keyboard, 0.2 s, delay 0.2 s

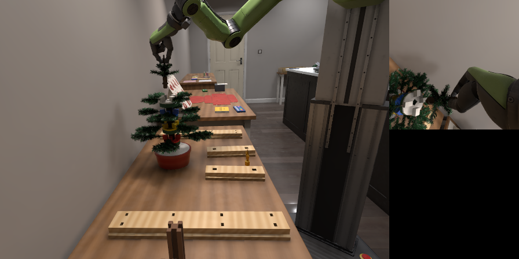R -119 9 862, 0 87 50, -100 -3 6, 1, tips 16 35 124, 16 57 125, 6 45 62, -10 43 56. Base. Camera 1170, -2 32 95, 100 5 0

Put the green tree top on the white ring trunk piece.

> d1 f4 s4 l1 x1
